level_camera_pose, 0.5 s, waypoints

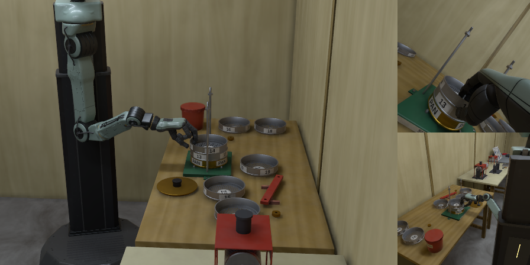R -38 876 2220, 56 83 -2, 83 -56 -7, 21, tips 19 36 148, 31 76 150, 8 76 149, -13 48 80. Base. Camera 985, 0 35 94, 100 0 0
R491719805556583498583444493021t500500500i500500500m500500500r500500500 B500500500

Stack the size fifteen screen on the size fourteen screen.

R488711801556583496582444490021m500501499
